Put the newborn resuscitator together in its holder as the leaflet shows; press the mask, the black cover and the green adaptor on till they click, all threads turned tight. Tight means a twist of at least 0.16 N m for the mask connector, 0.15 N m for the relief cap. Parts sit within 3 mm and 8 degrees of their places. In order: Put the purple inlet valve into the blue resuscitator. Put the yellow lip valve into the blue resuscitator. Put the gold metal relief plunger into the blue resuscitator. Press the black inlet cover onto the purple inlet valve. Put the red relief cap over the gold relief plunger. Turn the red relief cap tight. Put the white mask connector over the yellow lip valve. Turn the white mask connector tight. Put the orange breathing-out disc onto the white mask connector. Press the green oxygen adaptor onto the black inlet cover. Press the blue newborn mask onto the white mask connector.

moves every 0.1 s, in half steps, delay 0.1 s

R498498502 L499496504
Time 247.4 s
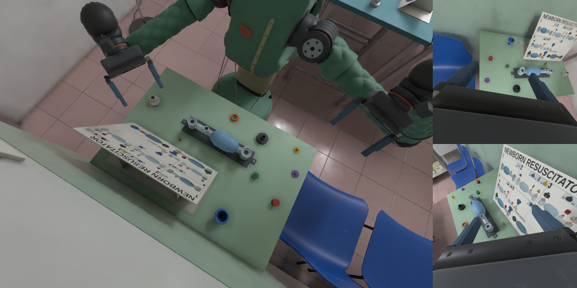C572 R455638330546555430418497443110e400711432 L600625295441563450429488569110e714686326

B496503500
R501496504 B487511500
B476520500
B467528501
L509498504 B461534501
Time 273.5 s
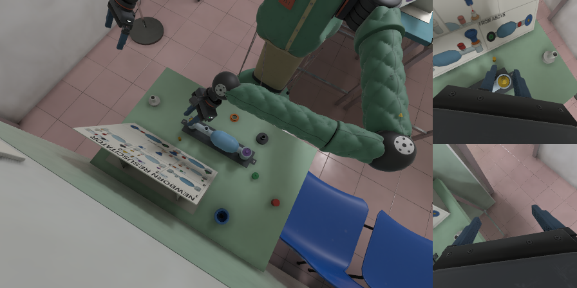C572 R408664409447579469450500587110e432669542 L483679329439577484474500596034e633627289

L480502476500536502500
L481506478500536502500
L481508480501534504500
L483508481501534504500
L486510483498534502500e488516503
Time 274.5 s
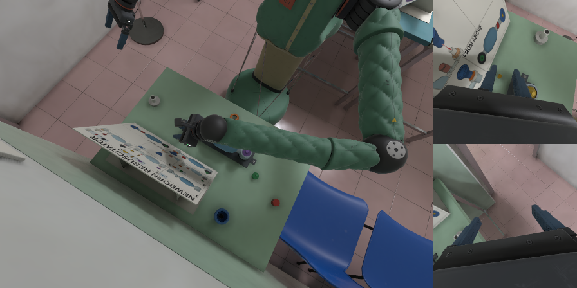C572 R408664409447579469450500587110e432668542 L473688319440575528542499591034e632636290

L502530498500522502500
L502526500498512502500
L502520500
hold
L502498500500500500500
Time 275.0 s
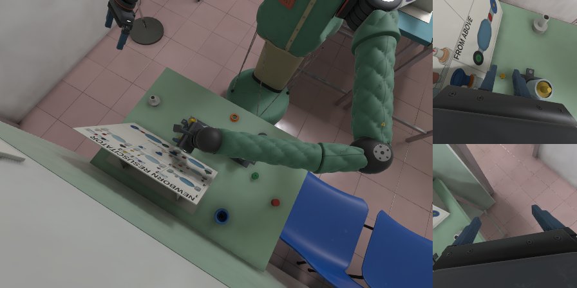C572 R408664409447579469450500587110e432668542 L473694319442575532549500587034e631643291

L502496502
hold
L502504502
L502516502
L502524502
L502526502
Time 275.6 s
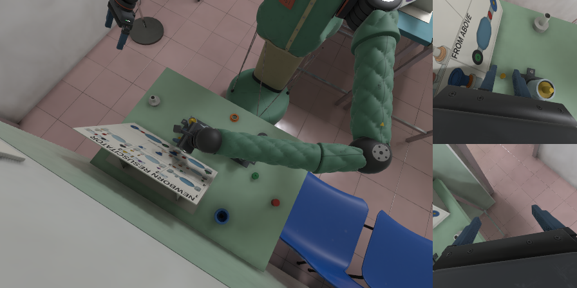C572 R408664409447579469450500587110e432668542 L473697319442575532549500587034e631645291

L502518502
L502506502
L502498502
L502496502500500500466
hold
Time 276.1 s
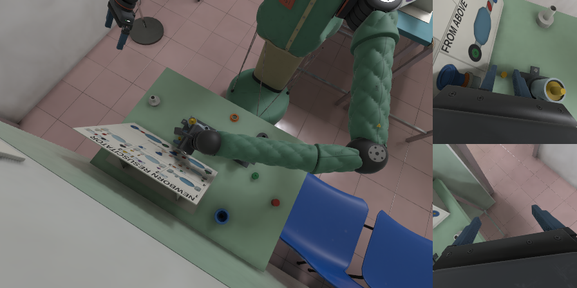C572 R408664409447579469450500587110e432668542 L473700319442575532549500587034e631646291

hold
hold
hold
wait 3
L504484501
L506468501500498500500e496486499
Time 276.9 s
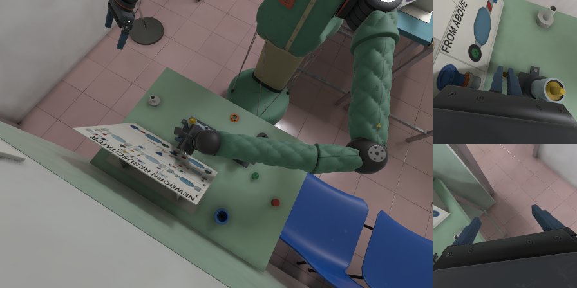C572 R408664409447579469450500587110e432668542 L473699319442575532549500587010e631646291

L513452503500488500500e505468495
L524446505500478500500e517456492
Re498508490 L538446506500470500500e533454492
L547452510500468500500e537454493
L550454511500466500500e542460495
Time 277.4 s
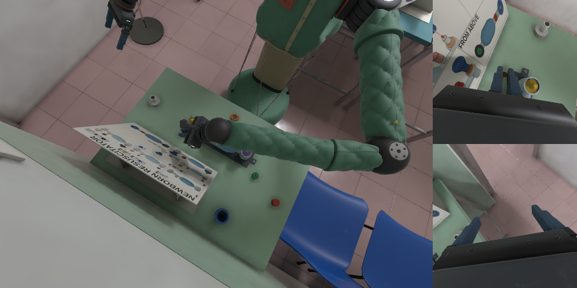C572 R408664409447579469450500587110e432668542 L482685321436575518527500596010e640633289

L552458511500466500500e536464496
L552456511500466500500e534472496
L551458509500466500500e531480499
L550456511500466500500e523478501
Re500512490 L547464510500466500500
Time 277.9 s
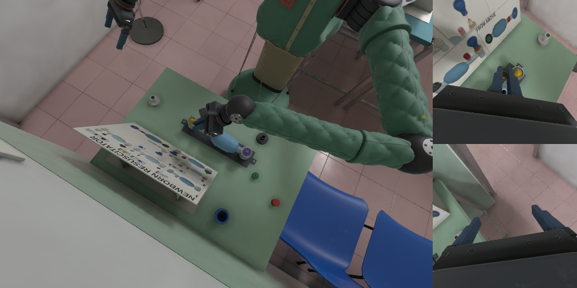C572 R408664409447579469450500587110e432669542 L495675323433574496494500600010e651624288

L537476508500470500500
L528486506500474500500
L522514505502480500500
L515524503500484500500
L508532500500490500500
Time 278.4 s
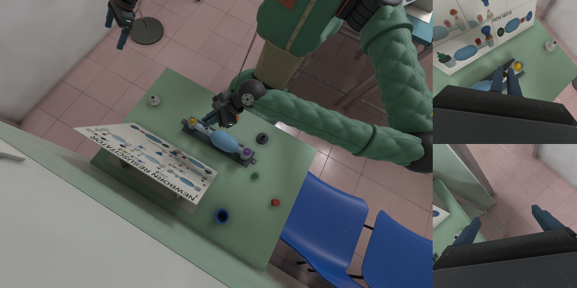C572 R408664409447579469450500587110e432668542 L501676324436575483474500597010e654624288

L504528501
L504514501
hold
hold
hold
hold
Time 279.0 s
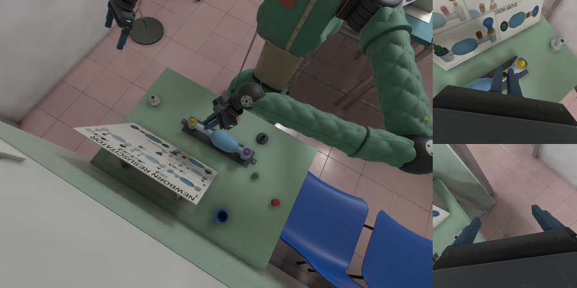C572 R408664409447579469450500587110e432668542 L501679324436575483474500596010e654627288

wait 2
L502498502
L500502502
L500504502
L502504500
L502502500
L504502501
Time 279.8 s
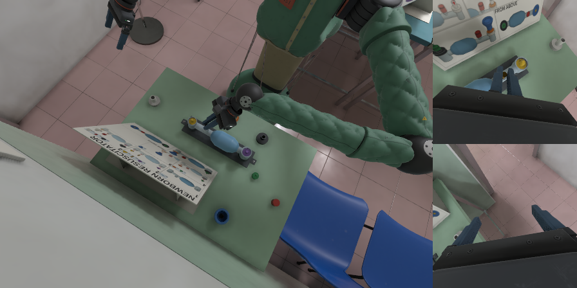C572 R408664409447579469450500587110e432668542 L501681324436575483474500596010e653628288

L504502501
L502504502
L502508500
L502510500
L502508502
